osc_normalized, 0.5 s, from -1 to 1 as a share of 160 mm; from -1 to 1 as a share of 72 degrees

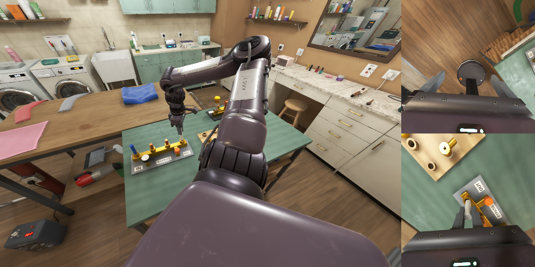R 357 -537 132, 0 0 -100, -20 98 0, 15. L 469 100 334, 0 0 -100, 0 -100 0, 110. Base. Head -70 44. Camera 82 -80 615, 24 -68 -69, -94 -34 0

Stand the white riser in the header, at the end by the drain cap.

[0.004, -0.006, -0.063, 0.000, 0.000, 0.000, 1.00, 0.001, -0.002, 0.000, 0.000, 0.000, 0.000, -1.00, 0.000, 0.000, 0.000, 0.000, 0.000]
